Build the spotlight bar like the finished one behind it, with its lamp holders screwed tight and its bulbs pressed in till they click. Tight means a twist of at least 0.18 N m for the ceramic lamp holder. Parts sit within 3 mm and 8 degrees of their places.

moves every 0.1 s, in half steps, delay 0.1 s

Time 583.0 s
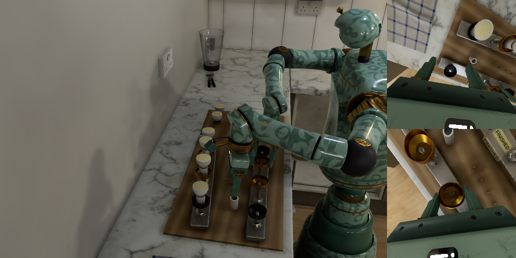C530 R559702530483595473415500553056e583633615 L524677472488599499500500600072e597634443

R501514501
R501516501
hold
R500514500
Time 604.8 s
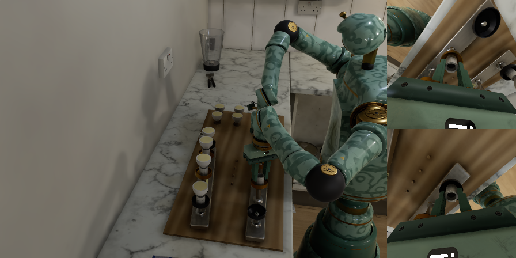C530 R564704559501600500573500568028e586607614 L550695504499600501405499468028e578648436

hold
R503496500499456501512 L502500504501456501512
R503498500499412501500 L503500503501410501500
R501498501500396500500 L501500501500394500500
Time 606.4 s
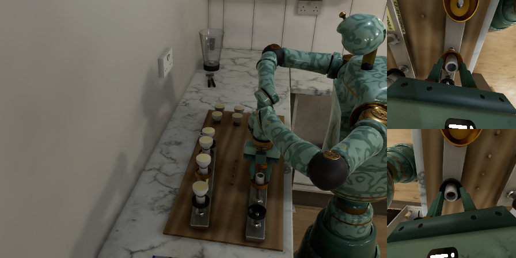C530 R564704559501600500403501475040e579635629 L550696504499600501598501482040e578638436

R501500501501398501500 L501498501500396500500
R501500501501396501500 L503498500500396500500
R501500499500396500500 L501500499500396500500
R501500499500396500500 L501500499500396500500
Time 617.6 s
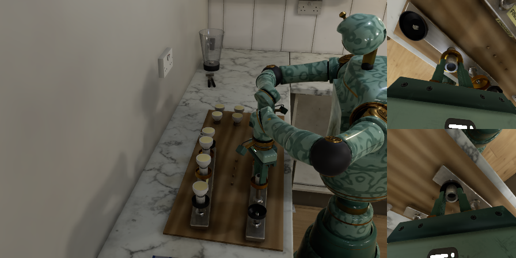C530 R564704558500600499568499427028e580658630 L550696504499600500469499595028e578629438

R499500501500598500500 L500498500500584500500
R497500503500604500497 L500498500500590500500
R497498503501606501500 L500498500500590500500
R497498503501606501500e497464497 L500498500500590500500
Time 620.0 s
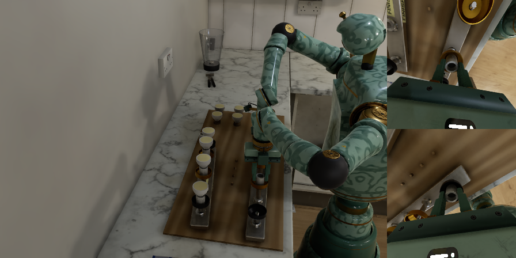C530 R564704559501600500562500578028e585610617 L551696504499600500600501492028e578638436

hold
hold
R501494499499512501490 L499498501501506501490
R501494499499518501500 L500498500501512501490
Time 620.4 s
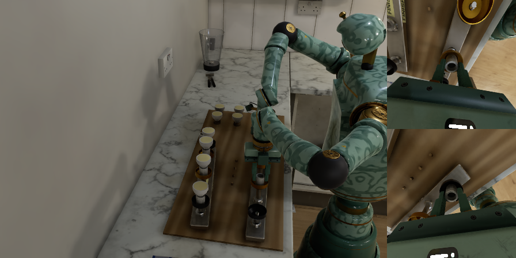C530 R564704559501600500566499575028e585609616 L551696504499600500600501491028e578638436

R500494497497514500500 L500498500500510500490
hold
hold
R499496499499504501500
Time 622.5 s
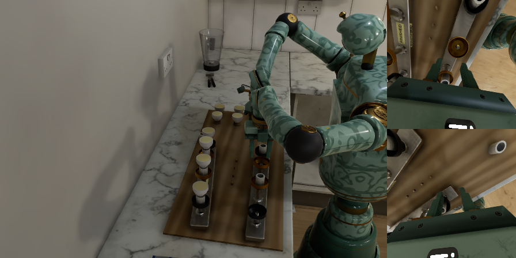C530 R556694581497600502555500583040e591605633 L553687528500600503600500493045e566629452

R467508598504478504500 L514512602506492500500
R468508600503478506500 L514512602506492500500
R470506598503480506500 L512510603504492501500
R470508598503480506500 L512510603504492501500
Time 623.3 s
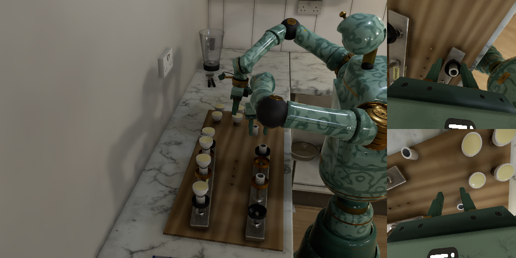C530 R541698625489599502524501597040e602618663 L559693573499600509600500504045e554628493

R468508597502478504500 L512512603506492503500
R471510594502478507500 L512512603506492503500
R475510584500482506500 L511512602507494501500
R479512568502484504500 L511516602507494501500
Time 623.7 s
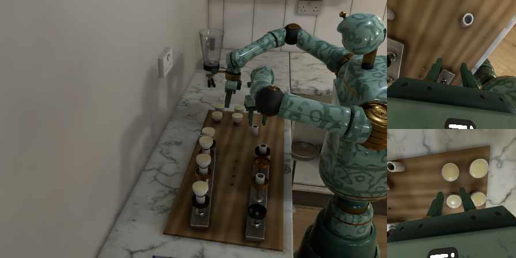C530 R534700646485599500508501600040e607626672 L562695596498599512600500510045e556630515

R484514546502488504500 L509524600504492501500
R491514524500492503500 L509532595504492501500
R497508509 L509538572506494503500
R501502501 L505540547506496503500
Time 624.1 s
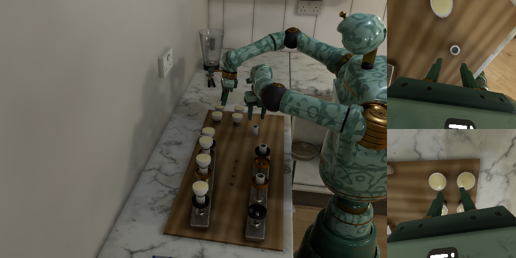C530 R530703655483599499500501600040e609631674 L565701617498599515599500515045e564637535

L501534523504498501500
L499526510503498500500
L499514501
L500506500
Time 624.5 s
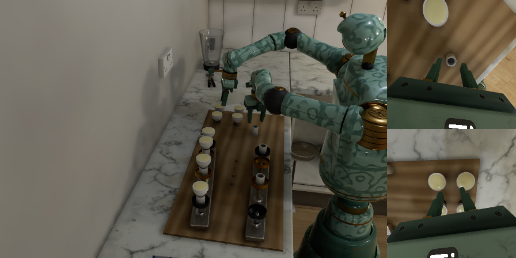C530 R530703655483598499500501600040e609631674 L565708622497599517599500517045e568643541

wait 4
L501500499
R500498497
hold
hold
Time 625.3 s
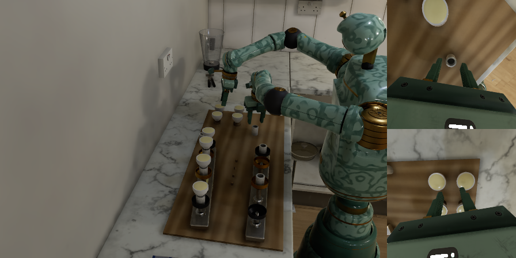C530 R530703655483598499500501600040e609631674 L565709622497598517599500517045e568644541

hold
L500518500501500501500
L500534500
L501534499
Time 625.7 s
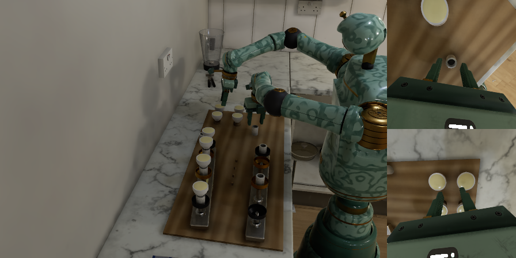C530 R530703655483598499500501600040e609631674 L565711622497598518599500517045e568645541

L501524499
L501514499
L501508499
hold
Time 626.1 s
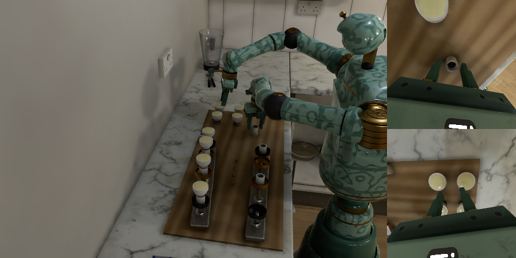C530 R530703655483598499500501600040e609631674 L565716622496598518599500517045e568648541

hold
L500498500500500500460
L500500500500500500460
L500500500500500500472
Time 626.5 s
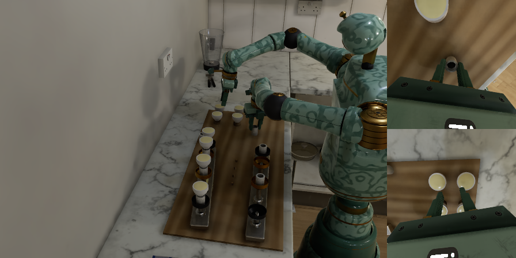C530 R530703655483598499500501600040e609631674 L565717622497598518599500517028e568649541

hold
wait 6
L501476499500494500500
L500448494500488500500
L498426484500482500500
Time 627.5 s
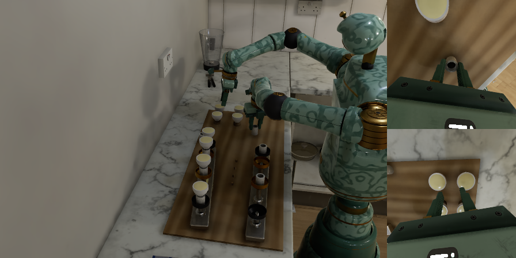C530 R530703655483598499500501600040e609631674 L565715622496598518598500519028e568647541

L497416472500474500500
L493418449500470500500
L490428430500468500500e474426437
L488444411499466499500e474428426
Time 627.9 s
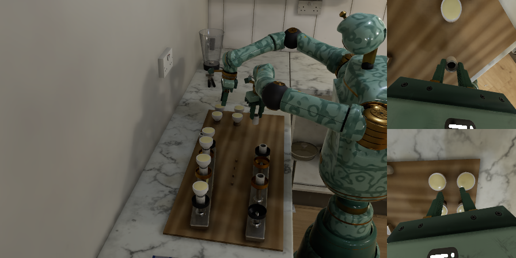C530 R530703655483598499500501600040e609631674 L564698616493598517593501536028e564634534

Re497492497 L486460401499466499500
L488476397499468499500
L488484394499468499500
L488488391499466499500
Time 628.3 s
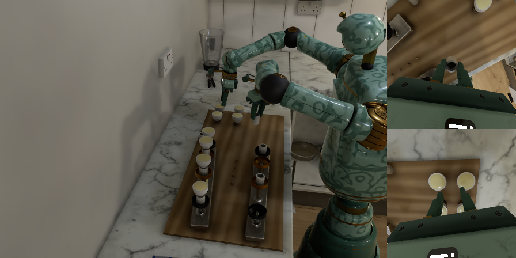C530 R530703655483598499500501600040e608630674 L561688595489598515581500558028e559620516

L488488391499466499500
L488490391499466499500
L486490393499466499500
L486490393499466499500
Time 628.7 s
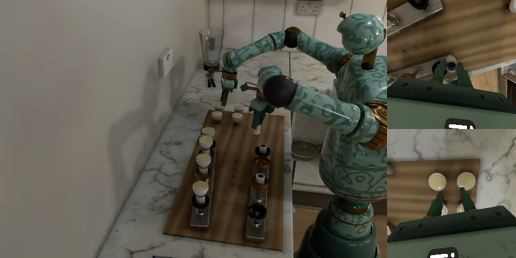C530 R530703655483598499500501600040e608630674 L557686572485598513564500577028e559613495

L489490393499468499500
L489490393499468499500
L488490391499466499500
L488490391497466500500
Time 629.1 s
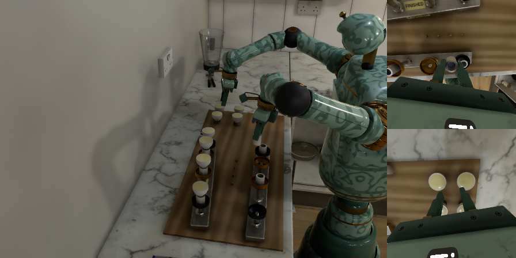C530 R530703655483598499500501600040e608630674 L554684549483598509543499590028e563610473

L488490394497466500500
L488490394499466499500
L489490393499468499500
L489490393499468499500
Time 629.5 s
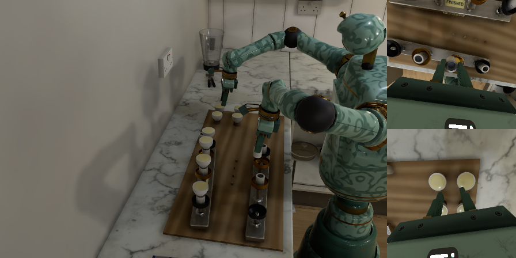C530 R530703655483598499500501600040e608630674 L551681525482598504518499598028e573611453

L488490394499466499500
L488492394499466499500e559546426
L488496394497468500500e555566431
L488504394497466500500e554576438
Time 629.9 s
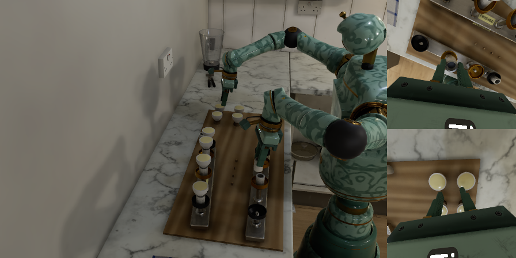C530 R530703655483598499500501600040e608630674 L548679502482598500493498600028e586618435

L488514397499466499500e553568451
R500500500 L491528417499472499500e543552466
L494538442499478501500
L496538469499484501500
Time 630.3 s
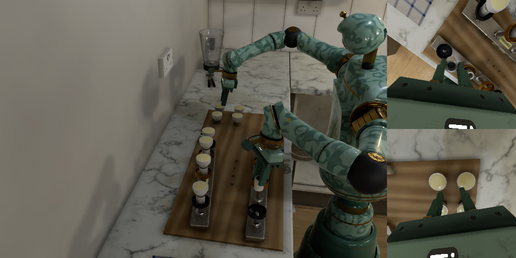C530 R530703654483598499500501600040e608630674 L545682480483598496470498595028e597633424

L498528487497490500500
L500518494499494499500
L501510499500496500500
hold
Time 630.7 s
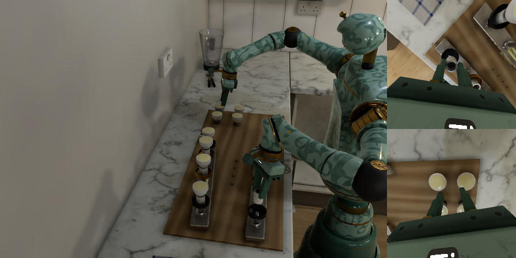C530 R530703655483598499500501600040e608630673 L544689476483598494462499592028e599636423

hold
hold
L500516497
L498532496
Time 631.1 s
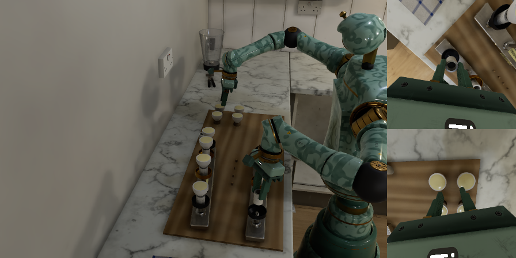C530 R530703655483598499500501600040e608630673 L544690476483598494461499592028e599636423

L498532496
L500528497
L500524500
L500522500
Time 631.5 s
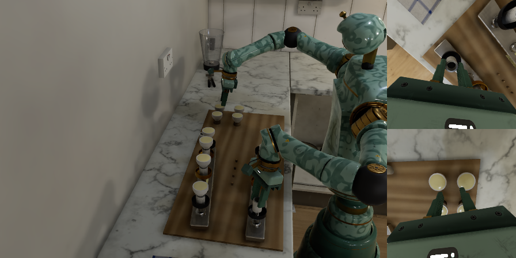C530 R530703655483598499500501600040e608630673 L544697475483598494461499592028e599638422

L501520499
L501518499e500510497
L503516500e499510499
Le499508499
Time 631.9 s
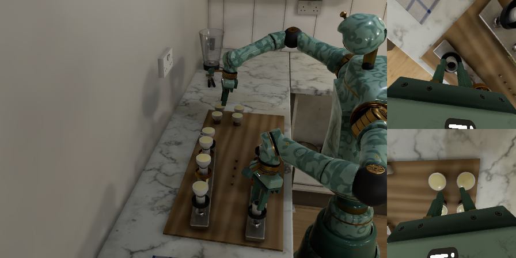C530 R531703655482598499500501600040e608630674 L544699475482598493461499592028e599639422

hold
hold
hold
L503510500
L501504499
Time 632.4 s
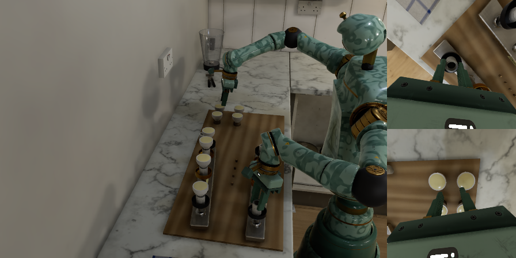C530 R530703655483598499500501600040e608630674 L544699475482598493461499592028e599640422

L503502500
hold
L503504503
L504504501
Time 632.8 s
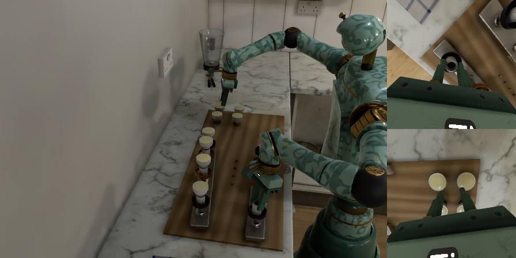C530 R530703655483598499500501600040e608630674 L544699475483598493461499592028e599640422

L506504500
L501502499
L500500500
L500502500
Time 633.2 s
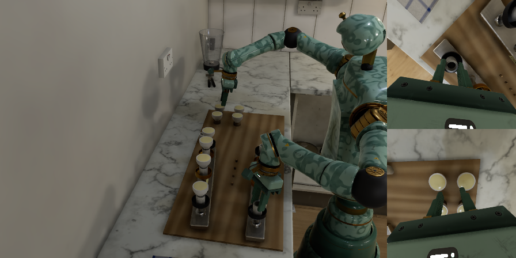C530 R530703655483598499500501600040e608630674 L544700475483598494461499592028e599640422

L500504500
L500504500501498501500
L500504500
L500504500501500501500
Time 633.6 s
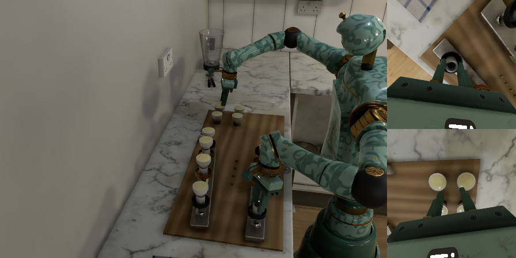C530 R530703655483598499500501600040e608630674 L544701475483598494460499592028e599640422

L500506500
L500508500501500499500
hold
L501508499501500499500
L501506499
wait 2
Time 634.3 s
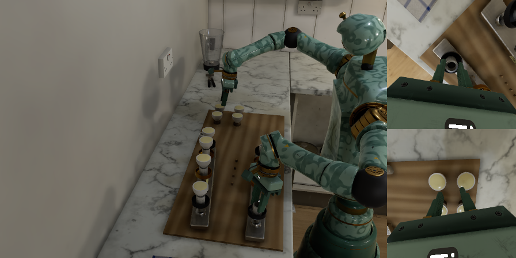C530 R530703655483598499500501600040e608630674 L544701475483598494460499592028e599640422

L500500500500500500500
hold
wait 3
L500500500500500500516
hold
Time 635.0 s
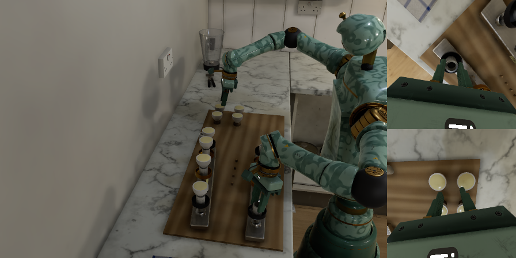C530 R530703655483598499500501600040e608630674 L544701475483598494460499592028e599640422

hold
L501498499
hold
L500500500504500493500
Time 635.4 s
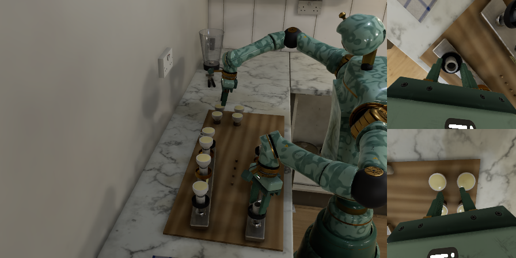C530 R530703655483598499500501600040e608630674 L544701475484598494460499592044e599640422

L501502501507500484500
L501502501507500481500
L500502500507498481500
L501500501505498489500
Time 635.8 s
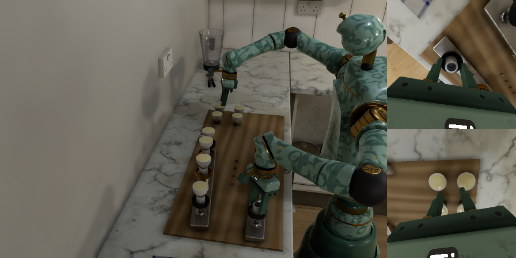C530 R530703655483598499500501600040e608630674 L544702475493600498460499592044e597639423

L503500500501500496500
hold
hold
R490500479500500500505 L500500500500544500482
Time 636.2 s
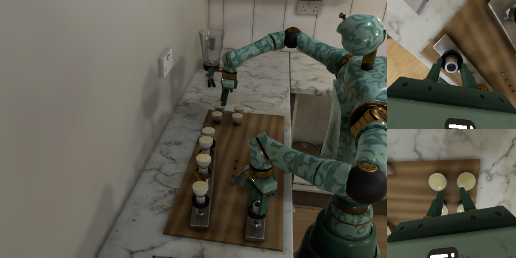C530 R530703655483598499500501600040e608630674 L544702475498600500460500592044e596639424

R479500455 L500500500500588500500
R469500437 L500502497500602500500
R461498425 L500502497500602500500
R457498418 L500502497500602500500
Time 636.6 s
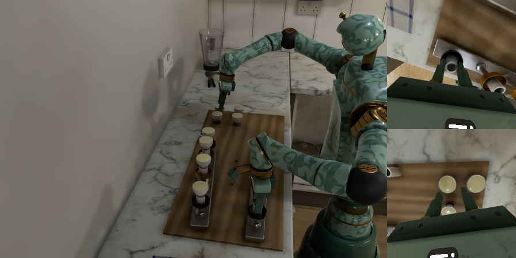C530 R526703646483599499500501600045e603630669 L544702476498600500511500599028e596640424

R455498410 L500502497500604500497
R455500410e447498430 L500502497500604500500e497500500
R455502410 L500502497499602501500
R455504410 L500502497499602501500
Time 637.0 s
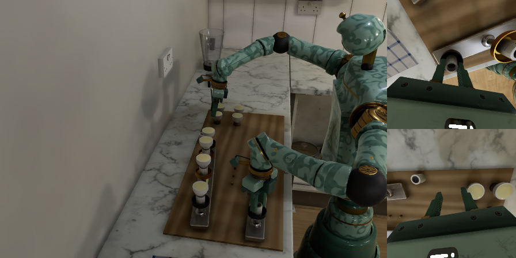C530 R517703627483599499500501600045e591630655 L544702476499600501579501562028e596640424

R457510415 L500502497500604500500
R463514429 L500502497500604500500
R473518447 L498504496499602501500
R485520469 L498504496499602501500e497498500
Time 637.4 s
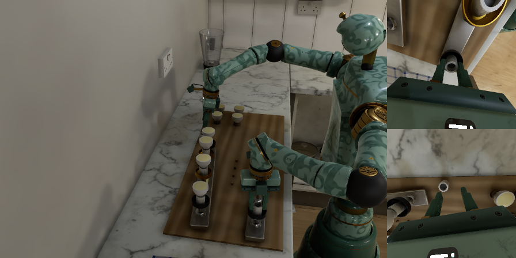C530 R507706608483599499500501600045e582635638 L545702476499600501599501487028e596641424

R494518486 L498504496499602501500
R496512496 L497504497499602501500
R499506499 L497502497499604501500
R500502500 L497502497499604501500
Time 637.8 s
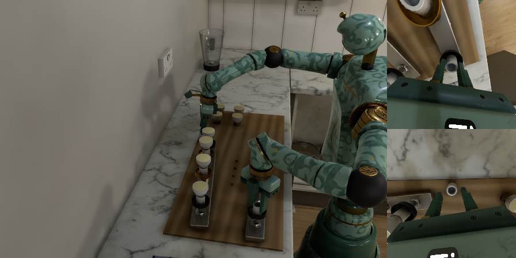C530 R505709604483599499500501600045e580638633 L545702476499600500561501421028e596641424

L497502497499602501500
L497502497499602501500
L497502497499602501500
L497502497499604501500e499498499
